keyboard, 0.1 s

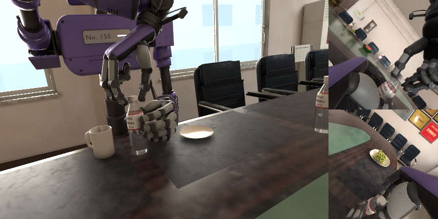R -122 126 669, -1 100 1, -88 -1 -48, 40, tips 26 49 218, 41 115 219, 11 115 219, -17 71 115, -37 68 104. L -113 213 672, -65 1 -76, -76 9 65, 52, tips 29 -42 218, 37 -121 220, 7 -120 220, -22 -119 213, -48 -118 191. Camera 334, -2 26 97, 100 9 0

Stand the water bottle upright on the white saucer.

R> q7 L> x15
